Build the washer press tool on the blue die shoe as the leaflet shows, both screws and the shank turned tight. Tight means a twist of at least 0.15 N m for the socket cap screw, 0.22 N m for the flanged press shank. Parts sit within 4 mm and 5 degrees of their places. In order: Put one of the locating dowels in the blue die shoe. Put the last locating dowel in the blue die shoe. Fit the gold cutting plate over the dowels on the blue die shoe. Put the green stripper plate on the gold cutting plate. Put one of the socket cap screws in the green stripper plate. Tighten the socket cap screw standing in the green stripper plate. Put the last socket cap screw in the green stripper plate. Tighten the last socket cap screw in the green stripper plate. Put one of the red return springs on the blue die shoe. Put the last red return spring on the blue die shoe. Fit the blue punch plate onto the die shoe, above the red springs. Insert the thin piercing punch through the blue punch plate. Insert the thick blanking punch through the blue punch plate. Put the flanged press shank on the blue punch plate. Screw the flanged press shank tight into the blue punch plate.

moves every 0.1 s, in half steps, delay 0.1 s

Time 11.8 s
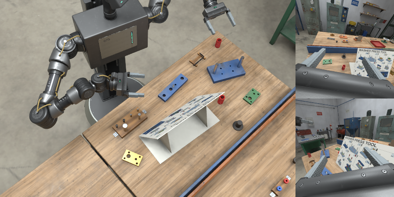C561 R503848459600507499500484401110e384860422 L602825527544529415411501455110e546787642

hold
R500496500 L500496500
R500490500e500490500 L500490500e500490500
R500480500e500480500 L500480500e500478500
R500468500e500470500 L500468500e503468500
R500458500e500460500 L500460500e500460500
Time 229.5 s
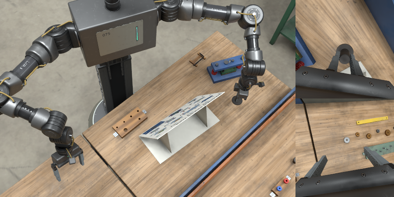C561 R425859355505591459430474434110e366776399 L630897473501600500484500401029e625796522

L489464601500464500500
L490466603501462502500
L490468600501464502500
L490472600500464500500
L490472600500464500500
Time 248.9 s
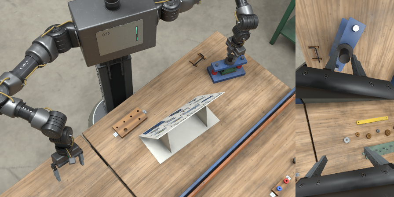C561 R425859355505591458430474434110e366776399 L625888530500600500557500418039e610790581

L498500501500386500500
L500500500500386500500
L500500500500384500500e500504500
L500500500500384500500
L500500500500384500500
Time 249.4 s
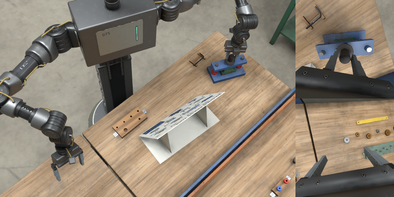C561 R425859355505591458430474434110e366776399 L624888530500600500600500508039e610791582

L500500500500386500500e499506498
L500500500500384500500
L500500500500384500500
L498500501500392500461e498508501
L500498500500432500500
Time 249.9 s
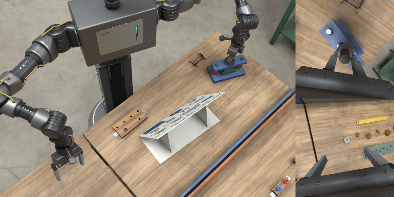C561 R425859355505591458430474434110e366776399 L625888530500600500542500591039e610792582

L500500500500484500500
L500500500500544500500
L499500498500590500500
L499500498500610500500e500498497
L499500498500616500500
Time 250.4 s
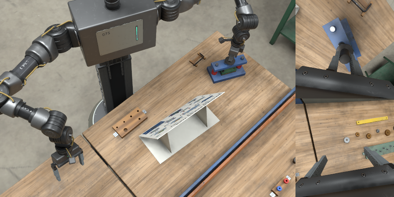C561 R425859355505591458430474434110e366776399 L625888530500600500544500590029e610792582

L499500498500616500500
L499500498500616500500e502498496
L499500498500616500500
L499500498500616500500
L499500498500616500500e503498497
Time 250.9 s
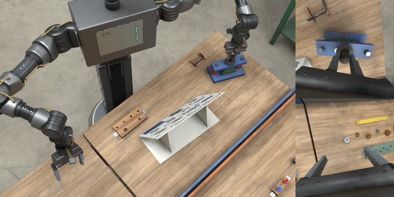C561 R425859355505591458430474434110e366776399 L625888530500600500600500506029e610791582

L499500498500616500500
L499500498500614500500
L499500498500616500500e503498497
L499500498500616500500
L499500498500616500500
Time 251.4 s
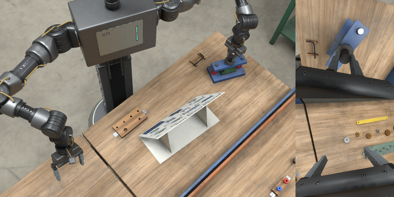C561 R425859355505591458430474434110e366776399 L625888530500600500556500417029e610790582

L499500498500616500500e503502497
L499500498500614500500
L499500498500616500500
L499500498500616500500
L499500498502616499500e503502497
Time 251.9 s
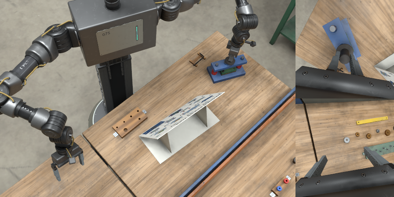C561 R425859355505591458430474434110e366776399 L625888530500600500456500410029e610789581

L499500498502616499500
L499500498500614500500
L500500500500616500500
L499500498502616499500e501500502
L499500498502616499500
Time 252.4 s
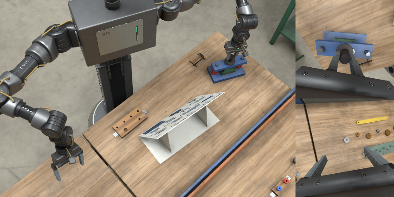C561 R425859355505591458430474434110e366776399 L625888530500600500400500493029e611788581

L500500500500614500500
L500500500500606500510
L499500498500568500500
hold
hold
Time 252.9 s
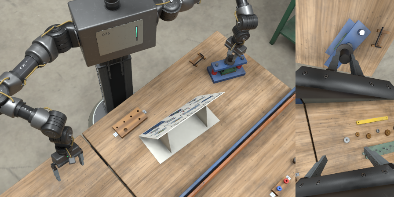C561 R424859355505591458430474434110e366776399 L624888530500600500434500575036e611787580

hold
hold
hold
L500500500500454500500e498508507
L500500500500406500500
L501500502502386499500
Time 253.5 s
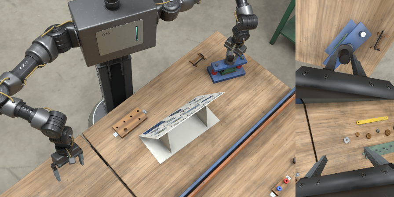C561 R424859355505591458430474434110e366776399 L624888530500600500420500560039e611788580

L501500502502386499500
L500500500500386500500e498506507
L499500498499384498500
L500500500500384500500
L498500501500386500500
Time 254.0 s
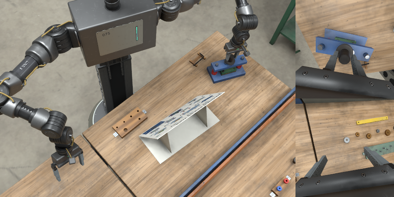C561 R425859355505591458430474434110e366776399 L624888530500600500408500461039e611789581

L500500500500384500500e500504503
L500498500500384500500
L500500500500386500500
L500500500502386499500e501506502
L500500500502384499500
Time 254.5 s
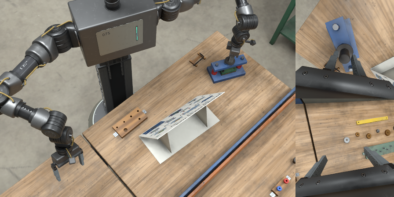C561 R425859355505591458430474434110e366776399 L624888530500600500488500401039e611789581

L500500500500386500500
L500500500500386500500
L500500500499384498500e500504503
L500500500499386498500
L500498500500386500500e498508501
